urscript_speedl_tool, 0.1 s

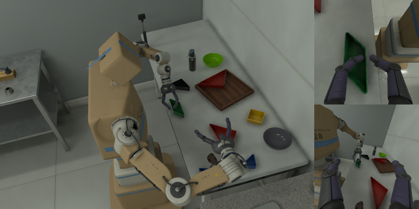R 135 985 759, -26 7 96, 95 -13 27, 126, tips 0 -74 146, 0 74 147. L -53 1254 1139, 12 81 -58, -98 0 -21, 13, tips 0 15 146, 0 -14 147. Base. Camera 1290, -8 73 68, 99 11 0

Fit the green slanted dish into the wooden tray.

speedl(in_tool([0.000, 0.000, 0.000, 0.00, 0.00, 0.00]), a=5) # right
rq_move(0) # right
set_thumb([0.000, 0.000, 0.000]) # right
set_index([0.000, 0.000, 0.000]) # right
speedl(in_tool([0.000, 0.000, 0.000, 0.00, 0.00, 0.00]), a=5) # left
rq_move(229) # left
set_thumb([0.000, 0.000, 0.000]) # left
set_index([0.000, 0.000, 0.000]) # left
set_base([0.000, 0.000, 0.00])
